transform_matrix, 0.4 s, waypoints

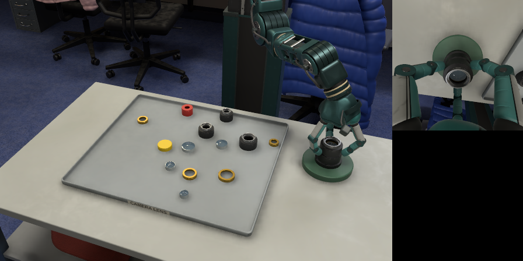R 461 337 63, 0 -1 -100, -31 -95 0, 55, tips 0 -36 146, 32 18 150, -30 17 144. Base. Camera 1368 308 755, -75 -28 -60, -34 94 -1
matrix: 0.952 -0.307 0.004 0.461 -0.307 -0.952 -0.006 0.337 0.005 0.004 -1.000 0.063; gripper: 0.055; thumb: 0.000 -0.036 0.146; index: 0.032 0.018 0.150; middle: -0.030 0.017 0.144
base: 0.000 0.000 0.000

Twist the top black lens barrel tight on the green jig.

matrix: 0.793 0.609 -0.002 0.464 0.609 -0.793 -0.003 0.337 -0.003 0.001 -1.000 0.063; gripper: 0.056; thumb: 0.000 -0.036 0.142; index: 0.036 0.020 0.149; middle: -0.031 0.017 0.140
